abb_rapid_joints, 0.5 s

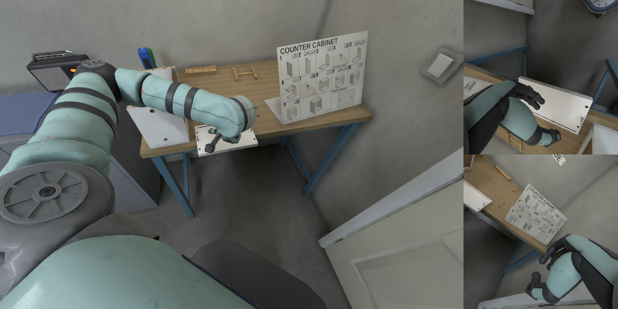R joints 140 87 -116 116 125 -63 44, 442 -222 382, 0 0 -100, 91 42 0, 9, tips 14 24 90, 15 55 91, 5 37 62. L joints 70 65 -74 129 92 -120 43, 411 275 145, 17 84 -52, -49 53 69, 48, tips 13 -9 104, 18 -70 105, 4 -69 105. Torso joints 322. Base. Head 29 50. Camera 87 37 564, 52 31 -79, 48 -88 -3
T_ROB_R: MoveAbsJ [139.6,87.0,-115.5,116.1,125.0,-63.1,43.9], vmax, fine, tool0;
T_ROB_R: g_MoveTo 9.4;
T_ROB_R: Set_thumb [14.5,23.8,90.1];
T_ROB_R: Set_index [14.7,54.7,91.5];
T_ROB_R: Set_middle [5.5,36.9,62.4];
T_ROB_L: MoveAbsJ [70.5,65.3,-73.9,128.6,92.2,-120.2,43.1], vmax, fine, tool0;
T_ROB_L: g_MoveTo 47.7;
T_ROB_L: Set_thumb [12.9,-9.3,104.3];
T_ROB_L: Set_index [17.7,-69.8,105.1];
T_ROB_L: Set_middle [3.8,-69.3,105.5];
Set_torso [321.5];
Set_base [0.0,0.0,0.0];
Set_head [28.9,49.9];

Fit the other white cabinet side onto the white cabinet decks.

T_ROB_R: MoveAbsJ [139.6,87.1,-115.5,116.2,125.0,-63.1,43.9], vmax, fine, tool0;
T_ROB_R: g_MoveTo 9.2;
T_ROB_R: Set_thumb [14.1,24.0,89.9];
T_ROB_R: Set_middle [5.4,36.9,62.5];
T_ROB_L: MoveAbsJ [65.9,46.6,-91.0,116.6,78.6,-132.4,32.3], vmax, fine, tool0;
T_ROB_L: g_MoveTo 48.0;
T_ROB_L: Set_thumb [13.0,-9.6,105.2];
T_ROB_L: Set_index [17.6,-69.1,105.9];
T_ROB_L: Set_middle [3.9,-68.6,105.4];
Set_base [-0.1,-0.1,0.0];
Set_head [29.0,49.8];
